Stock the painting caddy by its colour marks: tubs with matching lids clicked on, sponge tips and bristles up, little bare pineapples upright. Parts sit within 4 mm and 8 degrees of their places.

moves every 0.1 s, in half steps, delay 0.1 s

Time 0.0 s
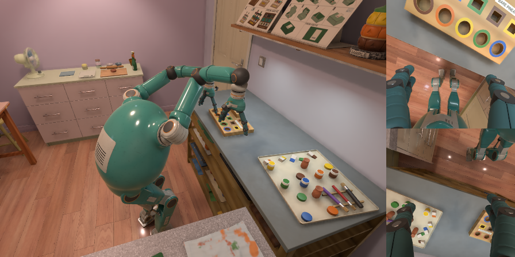C535 R542627443500600500437500578126t500425646i512574647m488574647e504591504 L521661548499600500563501422126t500575645i512426647m488426647e460615587

hold
B500499502
B499496506
B498491512
B497486519
B496482525
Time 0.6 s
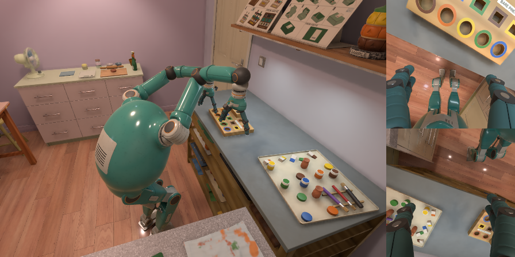C535 R544627444500600499435501576126t500425646i512574647m488574647e505591504 L521661549499600500565501424126t500575645i512426647m488426647e458615586

B496479530
B495475535
B495471540
B494469543
B494467546
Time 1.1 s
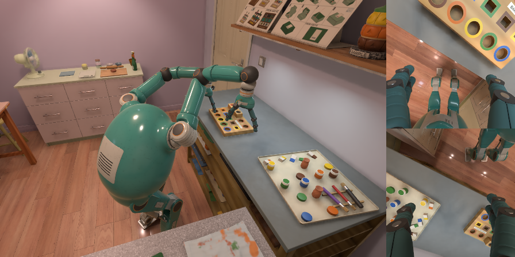C535 R554627449500600500426501567126t500425646i512574647m488574647e507591503 L517661549499600500574501433126t500575645i512426647m488426647e451615579

B494465549
B494464551
B493463552
B493462552
B493462553
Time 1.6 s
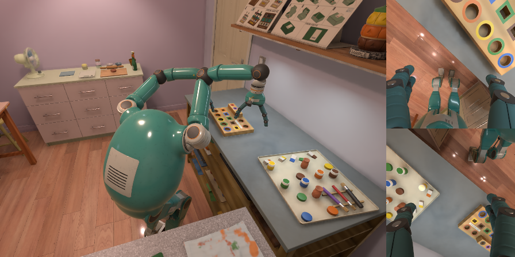C535 R568627458500600500414500552126t500425646i512574647m488574647e511591502 L512661550499600500586501449126t500575645i512426647m488426647e442615567

B494464551
B494465549
B494467547
B494469544
B495472539
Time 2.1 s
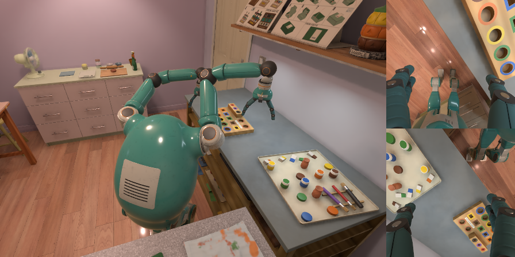C535 R580627469500600500406500534126t500425646i512574647m488574647e515591502 L508661549499600500594501466126t500575645i512426647m488426647e435615552

B495475535
B496478530
B496482525
B497487519
B498491513
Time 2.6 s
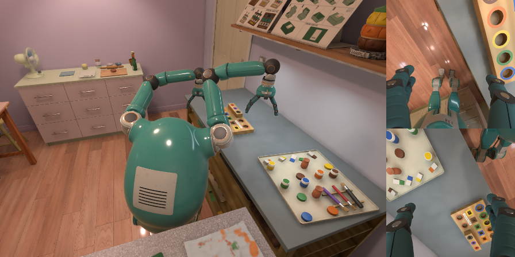C535 R586627477500600500403500523126t500425646i512574647m488574647e518591502 L505661548499600500597501477126t500575645i512426647m488426647e432615541

B499495507
hold
hold
hold
R510504485500502500500t500508500i500492500m500492500 L474500507
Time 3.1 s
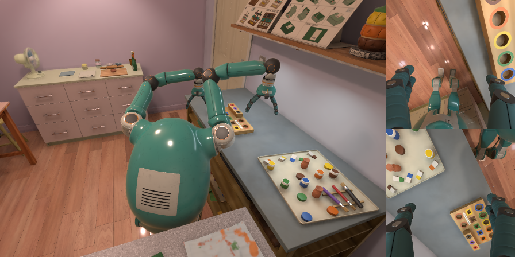C535 R586627479500600500402500521126t500425646i512574647m488574647e518591503 L504661548499600500598501479126t500575645i512426647m488426647e432615539

R524508465499506502500t500512500i500488500m500488500 L446500512
R537514443497510503500t500511500i500489500m500489500 L418500517
R549518426496512505500t500509499i500490499m500490499 L401500522
R553522417496514505500t500507500i500489500m500489500 L394500524
R556524414495516503500t500506500i500489500m500489500e592492486 L393500523
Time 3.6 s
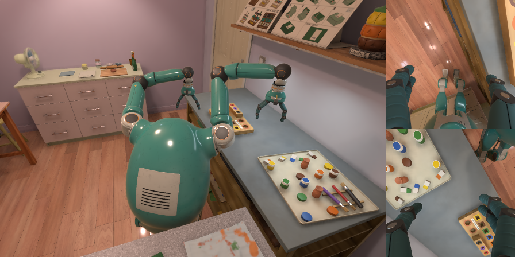C535 R595631465497600498404498529102t500439646i512558647m488558647e530588501 L485661552500600500598500479126t500575645i512426647m488426647e415616541

R557526412495518503500t500506500i500488500m500488500e603508489 L393500523
R558526415493520505500t500507500i500489500m500489500 L397500524
R558528415493522505500t500507500i500489500m500489500 L414500519e425502477
R555530415492520504500t500508500i500488500m500488500 L436500514e449498481
R555534415492520504500t500508500i500488500m500488500e601532469 L465500507
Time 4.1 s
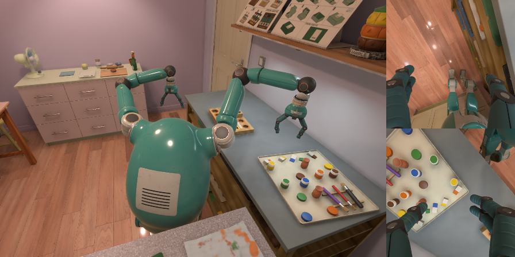C535 R611638441492599494412495546076t500449646i512542647m488542647e557587495 L458661558500600499598500479126t500575645i512426647m488426647e390617537

R556536417492522504500t500509500i500488500m500488500e603542464
R558538418492522504500t500509500i500495500m500495500e589532452 L502500501
R555540418493520502500t500510500i500495500m500495500
R552542419493520502500t500512500
R551546423492520504500t500502499i500496499m500496499
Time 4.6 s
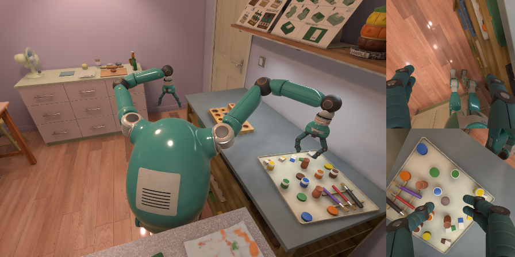C535 R626648417486598489423496563050t500463646i512530647m488530647e583595482 L455661558499600499598500479126t500575645i512426647m488426647e387617535

R551554426490518502500t500510498i500490498m500490498
R549560429492516501500t500502500i500498500m500498500
R541568438494514501500t500510498i500495499m500495499
R532574449494514501500t500501501i500504501m500504501
R520564470494510501500
